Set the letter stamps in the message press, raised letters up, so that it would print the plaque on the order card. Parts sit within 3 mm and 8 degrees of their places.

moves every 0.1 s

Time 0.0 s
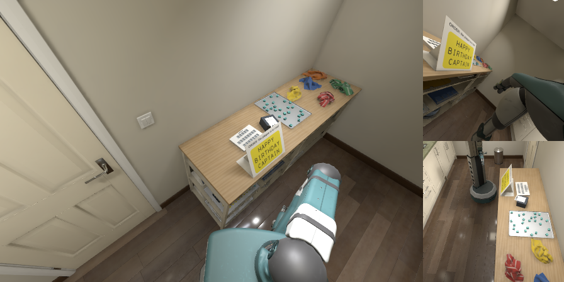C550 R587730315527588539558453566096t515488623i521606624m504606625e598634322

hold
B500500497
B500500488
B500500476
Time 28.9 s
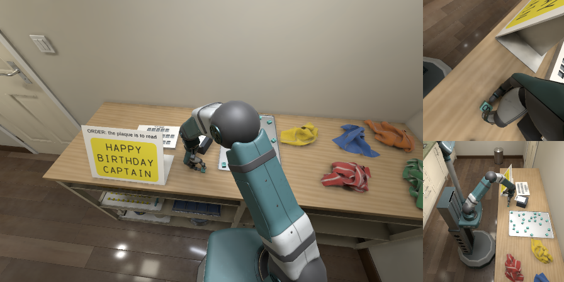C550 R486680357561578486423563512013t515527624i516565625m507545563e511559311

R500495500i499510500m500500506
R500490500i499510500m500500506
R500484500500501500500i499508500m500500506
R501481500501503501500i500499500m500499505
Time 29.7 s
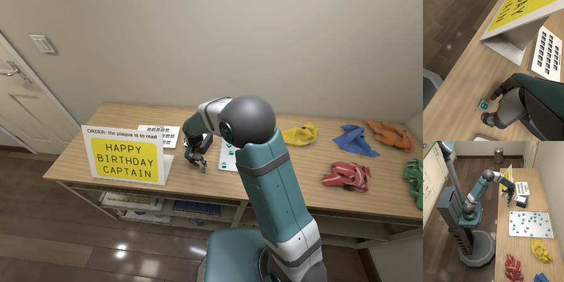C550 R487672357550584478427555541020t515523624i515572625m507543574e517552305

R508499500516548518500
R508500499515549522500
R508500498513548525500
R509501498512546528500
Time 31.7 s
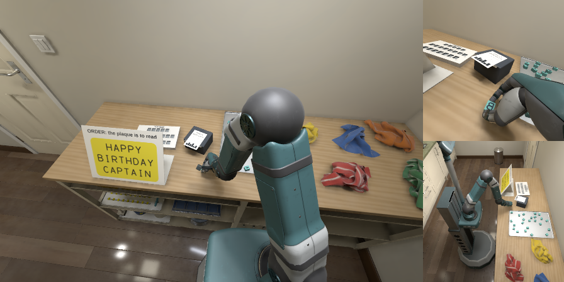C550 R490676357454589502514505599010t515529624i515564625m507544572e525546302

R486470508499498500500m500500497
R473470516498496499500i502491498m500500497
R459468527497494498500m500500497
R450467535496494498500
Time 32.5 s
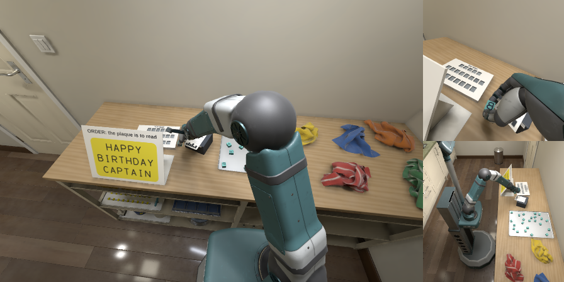C550 R459655381458590490504513599009t515530623i516564625m507544565e518548301

R464516557497500498500m500501498
R470524558497501499500
R477528551498502499500
R485528541499502500500
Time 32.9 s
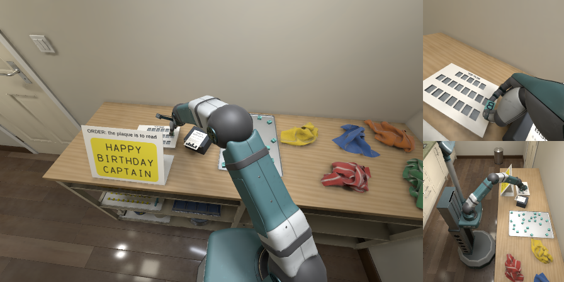C550 R446664403461591485505519598010t515530623i516564625m507545564e509568317

R493522525500501500500
R498515511
R501509503
R501506501
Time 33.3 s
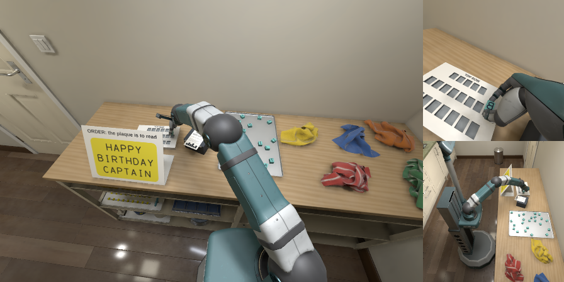C550 R444670410461591485505519598010t515530623i516564625m507545564e506578322

R501504501
hold
hold
hold
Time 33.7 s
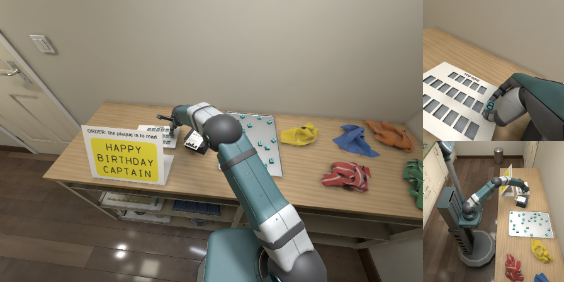C550 R444671410461591485506519598010t515530623i516564625m507545564e506578323

R501502499503503504500
R501505498505505507500
R501509498
R500511499
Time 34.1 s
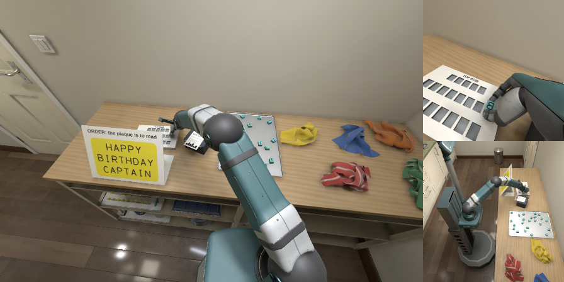C550 R444674410454589491509515598010t515530623i516564625m507545564e507577322

R500510500
R501505500
R503502500
R504501501501500500500
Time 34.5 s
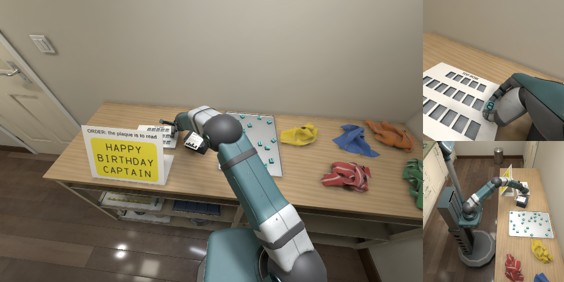C550 R444676410455589491509515599010t515529623i516564625m507545564e506578323

R503500501502500501500
R502501500503501502500
R502502499505501504500
R502502498507501505500
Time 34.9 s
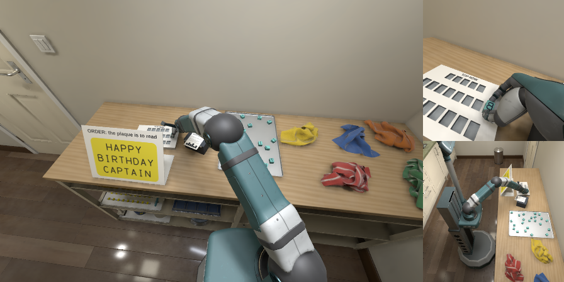C550 R445676410451587496509509599010t516529624i516563625m507545563e507577322

R502502498508500505500
R502503499507500504500
R501503499504500503500
R500502499502500502500t501507498i500494498m500500499
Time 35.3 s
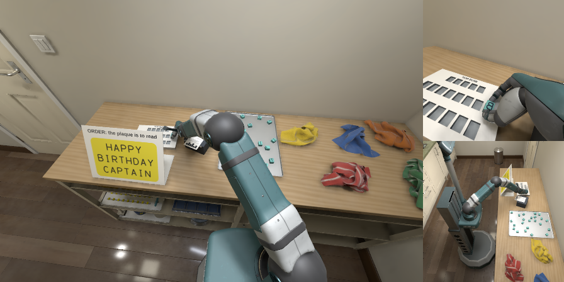C550 R445677410446584504509502600010t516529624i516563625m507545563e507576322

Rt500502500i500498500m500500499
Rt500499500i500501500m500500501
Rt500497500i501503500m500500501
Ri500503500
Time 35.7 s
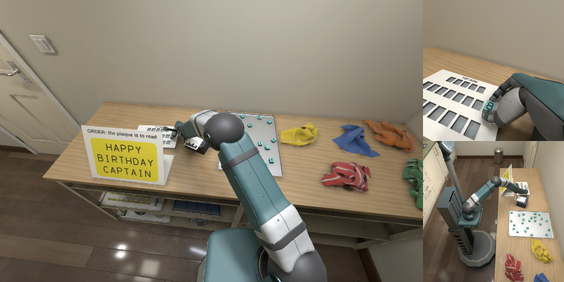C550 R445677410446584504509501600013t516527624i517565625m507545564e507576322

Ri500502500
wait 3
Rt499499500i499502500
hold
Rt499498500
hold
R500500500
R500495500i500502501
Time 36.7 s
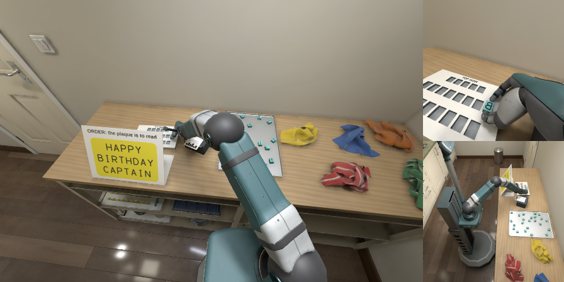C550 R445677410446584504509501600016t516525623i516566625m507545564e507576322

R501489500
R502482502500500500500t500501500m500499502
R506478507500500499500t500501501i500501500m500499505
R519482520499502497500t500500501m500499507
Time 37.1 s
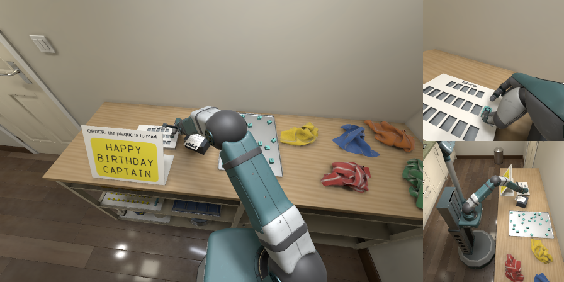C550 R446671411447585504509501600016t515525624i516568626m507544566e509572321

R534487533498503495500i499501500m499499507
R549490543497504492500m499500505
R559490547497504491500
R565492544497504491500m500500502
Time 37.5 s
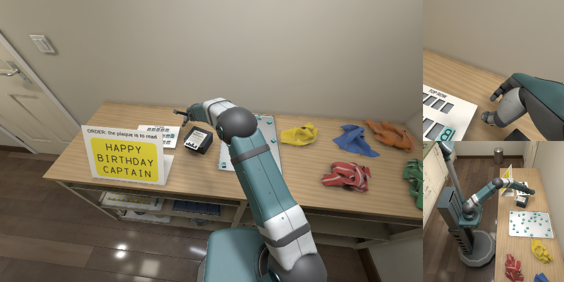C550 R464666427456590503515504599017t515524624i515569626m506543573e516575326

R568495539496504491500
R571498532495504492500m500500501
R574499526495504492500
R576502519495503492500
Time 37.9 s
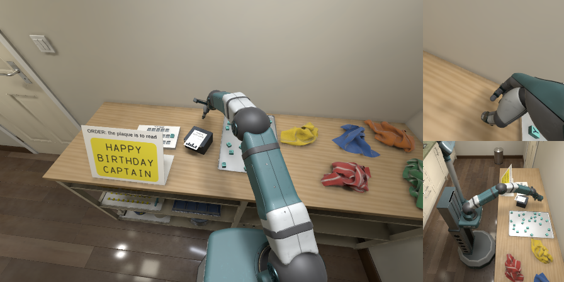C550 R492665440466594499521508597017t515524624i515569626m506543574e527580332

R578504513495503493500
R580507505494503493500
R579508500494503494500
R571509495494503495500
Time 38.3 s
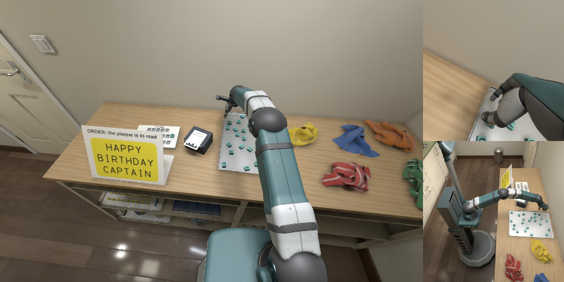C550 R524668443476597493526514596017t515524624i515569626m506543574e540583335

R559510493495503496500
R537511494
R518511497
R506510499
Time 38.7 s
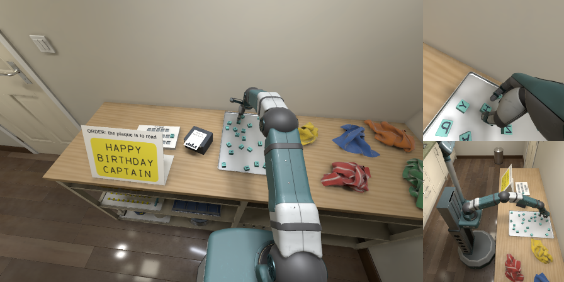C550 R541672441479597489529517594017t515524624i515569626m506543574e546584336

R502507500
R501504500
hold
hold
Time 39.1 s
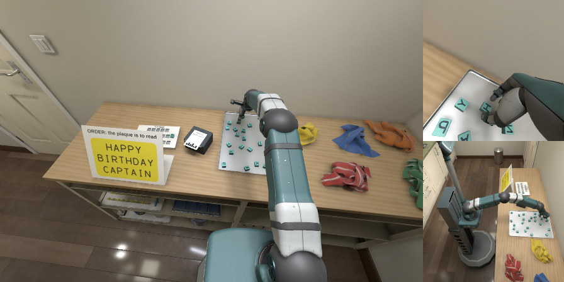C550 R542674441479597489529517594017t515524624i515569626m506543574e547585336

hold
R500503500
R500506500500501500500
R500510500
R500511499t500505500i500493500
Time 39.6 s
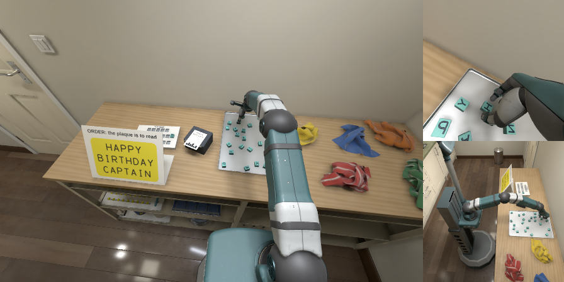C550 R542676441479597489530517594017t515524624i515569626m506543574e547586337

R500510499
R500507500500500500500t500505500i500493500
R500503501t500505500i500495500
R501501502
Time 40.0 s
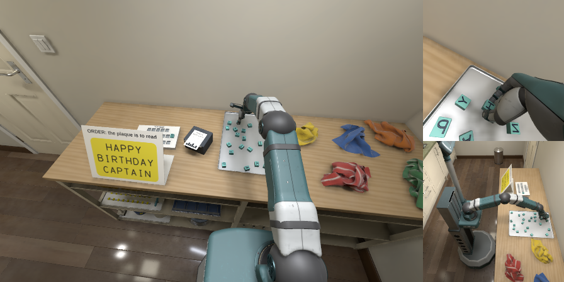C550 R542680441478597489530517594009t515529625i515563626m506543574e547588337

Rt500503499i501495498
Rt500506498i501491497m500500498
R500496500t500507498m500500497
R500488500t501509497i502491497
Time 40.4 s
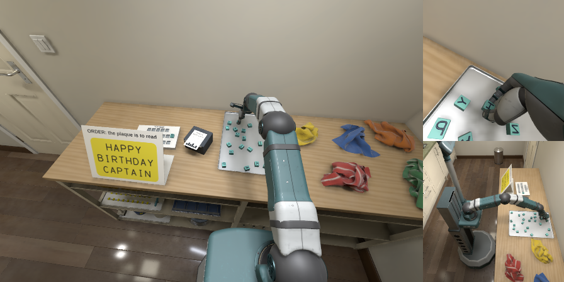C550 R542679441479597489530517594007t515529624i515560625m506543573e547588337

R500471500t501510497m500500497
R500457500t501511497i502489497m500500497
R498451497499499500500m500500497
R493455491497496498500m500500497
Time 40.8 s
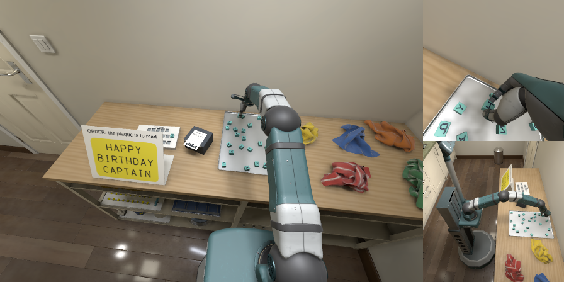C550 R542664441479597489529517594007t515530624i516560626m506544569e547580335

R483466477494488496500m500500497
R472479462490481493500
R462487450487474492500m500500497
R457492443486470491500
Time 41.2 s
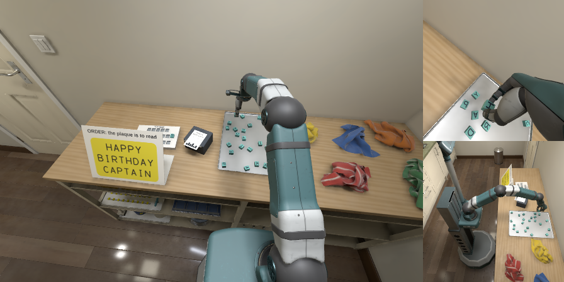C550 R532654426492596474508527596007t515530624i516560626m506544566e542568328

R454496438485467491500
R453498437485465492500m500501498
R452501437485464492500
R452504436485463493500
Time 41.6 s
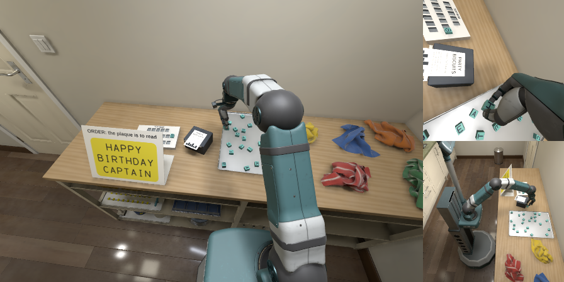C550 R515652400520589459468546583007t515530624i516560626m506545563e533558319

R453507435484462493500
R453509434484461494500
R454513435485460495500
R457516438486461495500
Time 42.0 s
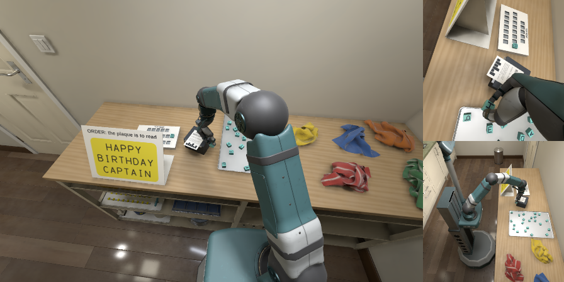C550 R497655373551577461436564544007t515530624i516560626m506545563e522555312

R467522451488469496500
R478529466491479497500
R490535483495489499500
R498538495
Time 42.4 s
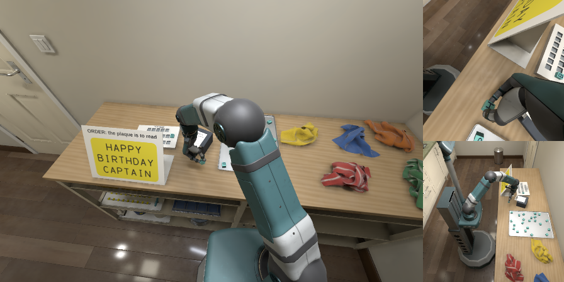C550 R487666358565571471430570513007t515530624i516560626m506545563e513558311

R501536500500499500500
R501531501
R501521500t502511497
R501511500t502508498i501492497
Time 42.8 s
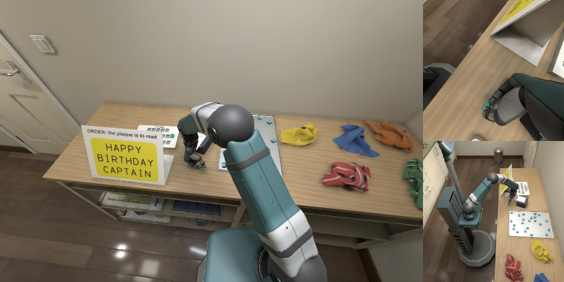C550 R487679358565570472430570512007t515530624i516560626m506545563e510565315

R501504500t500503499i500497499
Rt500499500i500501500
Rt499497500i500503500
Rt500495500i500505500
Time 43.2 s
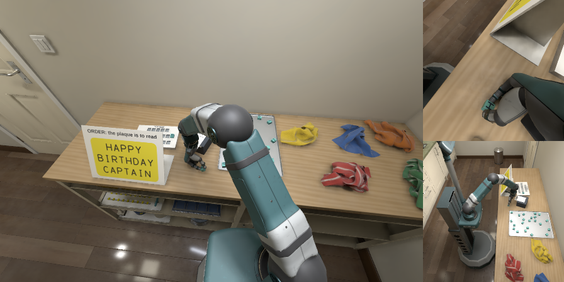C550 R487680358565571472429570512010t516528624i516562626m506545563e510565316

Rt500494500i500507500m500500502
Rt500498500i500505500m500499507
Rt500501500i499504500m500499505
Ri499504500m500498505
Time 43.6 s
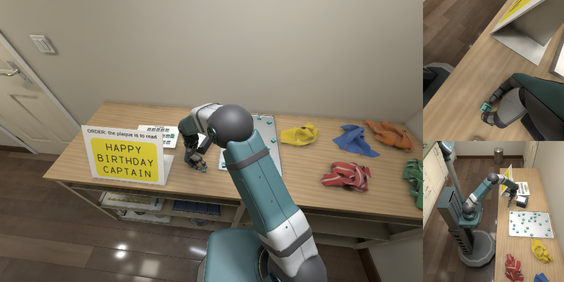C550 R487680358565571472429570512015t515525624i516566625m506544568e510565316

Rm500499504
Ri499504500m500499504
hold
Ri498505501m500501502
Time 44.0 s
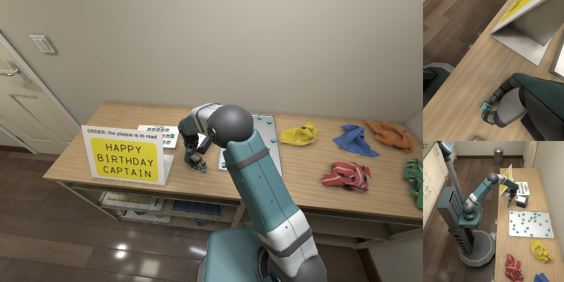C550 R487679358565571472429570512013t516526624i516566624m506542572e510565316

R500500500t499496500i498509501
R500496500
R500490500i499510501m500501501
R500484500t500499500i499508501
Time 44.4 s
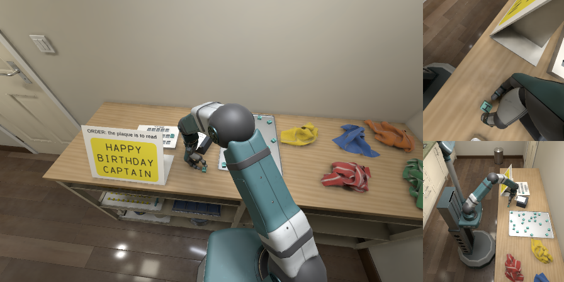C550 R487677358565571472429570512022t515522624i514575626m506543574e510564315

R500481500501502500500i501500500
R501486501506510502500i501496500
R503493501511520504500
R506498500516532507500i500497500
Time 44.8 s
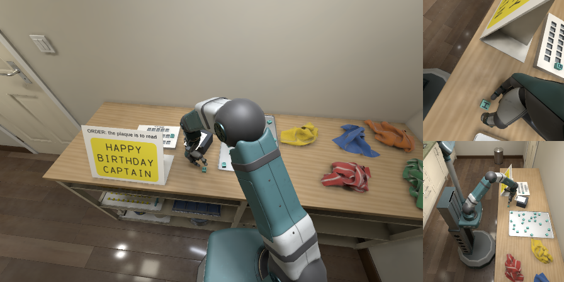C550 R487672358556576468431565533021t515522624i515573626m506544574e513558311

R507499500520542512500
R508499499521547516500
R509499498520548520500
R509500497519547524500
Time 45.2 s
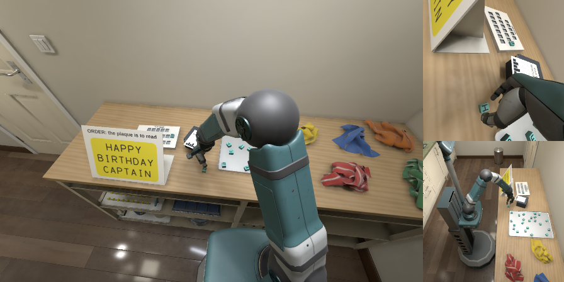C550 R489673358512594469461533586020t515522624i515572626m506544574e522547302

R510500496517545527500
R510501496515541529500
R509503496513535529500
R506505497509525523500
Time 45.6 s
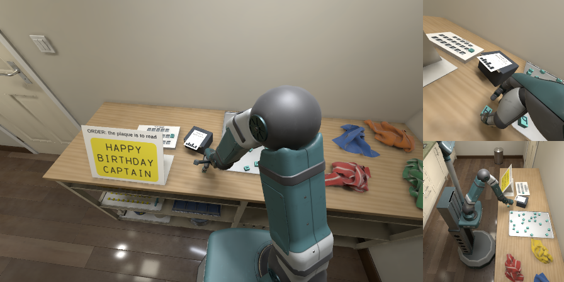C550 R490673357463593495506508600020t515522624i515572626m506544574e526543298

R504507498505515515500
R502513500
R501518500501502502500t500504500i500494499
R501516500
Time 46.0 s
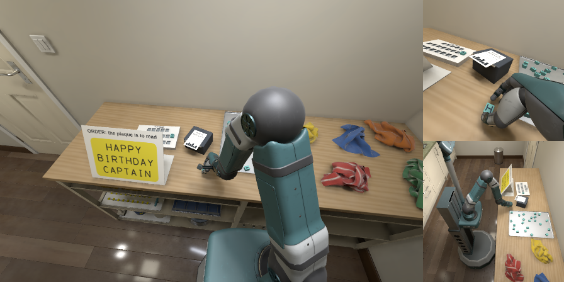C550 R491679357454589502515506599017t515524624i515569625m507544574e525547303

R501510500t500504500i500494500
R500504500t500504500i500496500
Ri500496500
Rt500504500
R501499500t500501500i500499500
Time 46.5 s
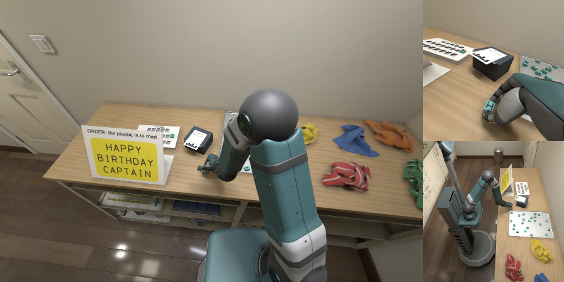C550 R491680357454589502515505599011t515528624i515565625m507544574e524549306

R501495500t500504499i501495499m500500499
R500490500t500508498i501491498m500500497
R499482500t501509497i502490497
R497475502500499500500t501510497i502489497m500500497
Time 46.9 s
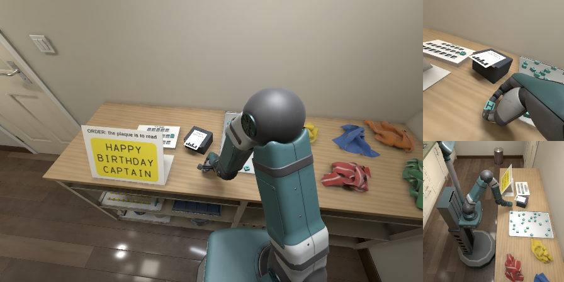C550 R491677357454589502515505599009t515529624i515563625m507544572e525546302

R487472509499498500500m500500497
R474472517498496500500t501510498i501490497m500500497
R459471528498495499500m500500497
R450469536497494499500
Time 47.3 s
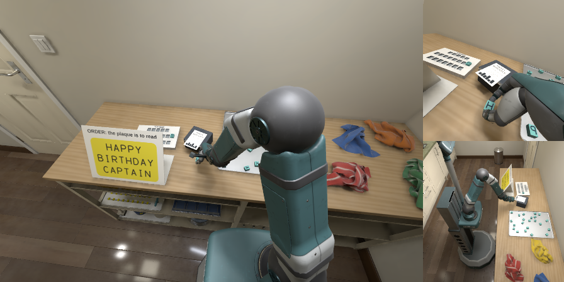C550 R481665364455589498510507599009t515529624i516563625m507544568e526542296

R447472542497495499500m500500497
R448479546497496499500
R450488549497497499500
R453495551497498499500m500500497
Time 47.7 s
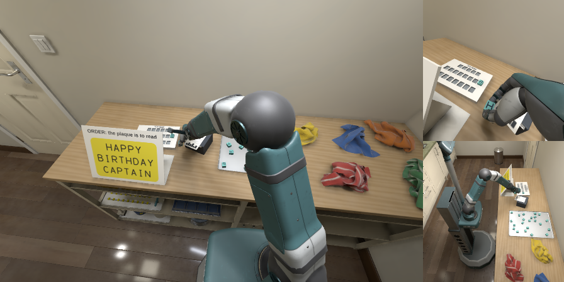C550 R460656382457590491504512599009t515529624i515563625m507544565e518548302

R457503553497499499500
R461510556498500499500
R465519558498501499500
R468525558498501500500
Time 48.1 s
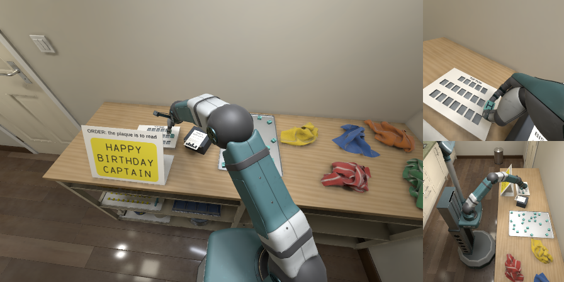C550 R443659405460590486504517598009t515529624i515563625m507544563e508568317

R475526551498502500500
R483525541
R492520525
R497515512
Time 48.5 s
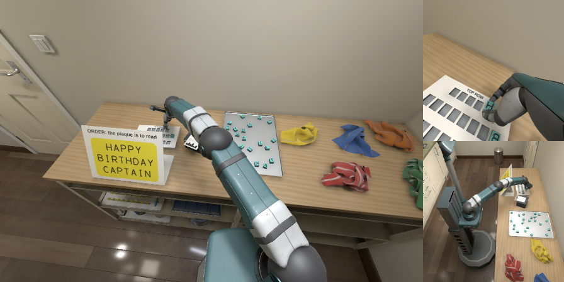C550 R434669421460590484505520598009t515529624i515563625m507544563e502596327

R500509504
R501507501500500500500
R501504501500500500500
hold
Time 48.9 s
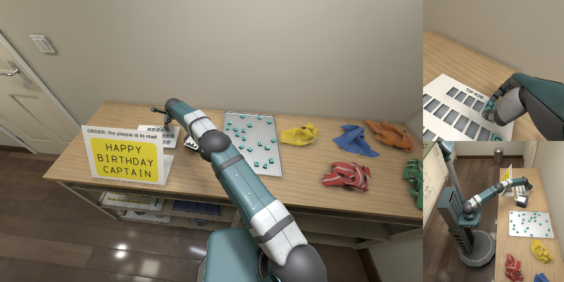C550 R434671422460590484505519598009t515529624i515563625m507544563e502599328

hold
hold
R500503500503502503500
R501505499506502505500
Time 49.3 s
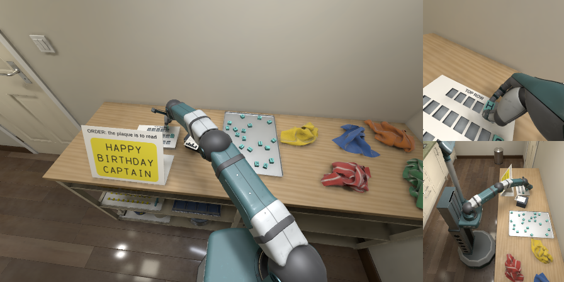C550 R434672422457590488507517598009t515529624i515563625m507544563e502598328

R501508499505502504500
R501510499
R500509500
R500505500500500500500
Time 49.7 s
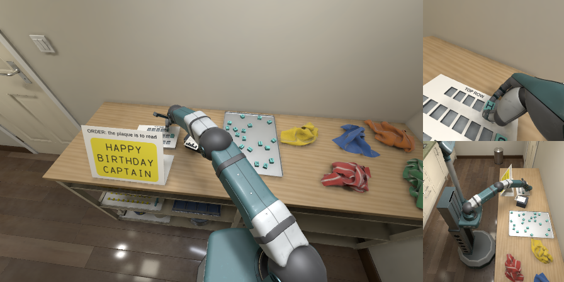C550 R434676422455589491507514599009t515529624i515563625m507544563e503595327

R502502501
R504501502
R504501501502500501500
R503501500503500502500
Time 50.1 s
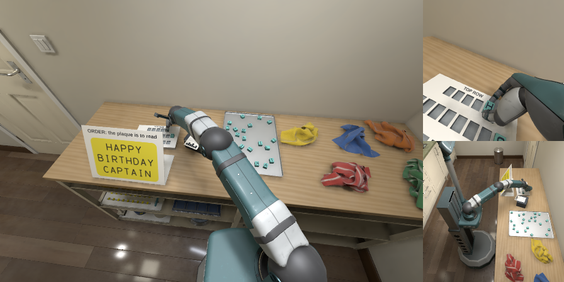C550 R435676422454589492507512599010t516528624i515562625m507544563e503595328

R503501499505501504500
R502502499507501505500
R502503499507500505500
R502503499506500504500
